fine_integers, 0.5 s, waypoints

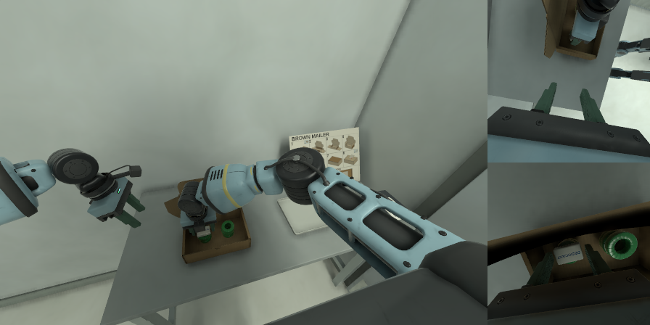R 495 42 52, 10 0 -100, -1 -100 0, 60. L 494 212 206, 0 -26 -97, -100 1 0, 46. Base. Head -15 37. Camera 134 -22 627, 77 -20 -61, -25 -97 0
49491,4214,5188,-31368,175,-1506,6012,49375,21220,20584,20752,-20861,2722,4563,0,0,0,-2547,6534

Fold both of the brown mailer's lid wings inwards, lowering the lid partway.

49432,4047,7908,-31449,134,-1484,6012,53062,16967,21796,20813,-20796,2732,3963,3,2,0,-2536,6528
